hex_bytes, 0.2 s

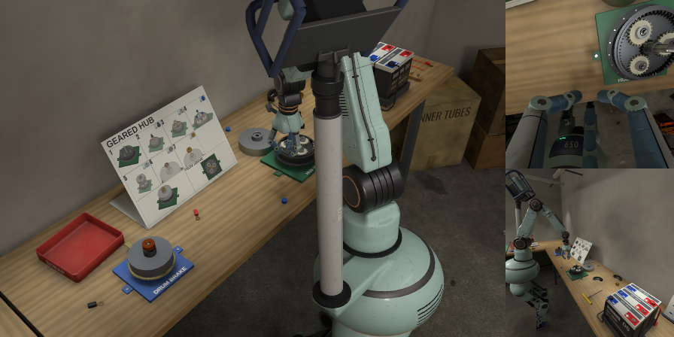R 98 984 1296, 0 100 0, 99 0 14, 27, tips 0 -22 146, 19 11 147, -18 11 147. Base. Camera 1133, -1 63 77, 100 1 0

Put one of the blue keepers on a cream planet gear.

60D78D9078087F7750CE5800800800800800800800800800800800800
